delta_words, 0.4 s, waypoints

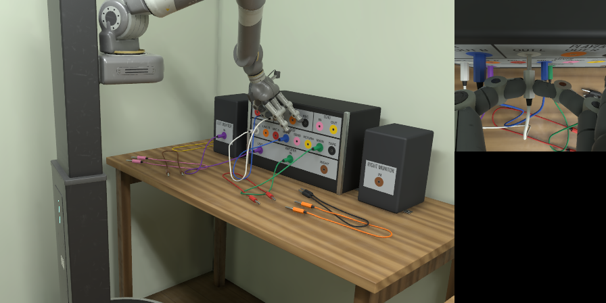R 184 375 1832, 39 87 30, 62 -1 -79, 7, tips 0 -17 158, 30 108 170, 0 13 160, -30 97 176. Camera 599, 1 27 96, 100 -3 0

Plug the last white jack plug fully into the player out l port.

R right 4 up 4 away 2 tipaway 8 tipright 10 close 7t500520486i500501499m500470478r500500500
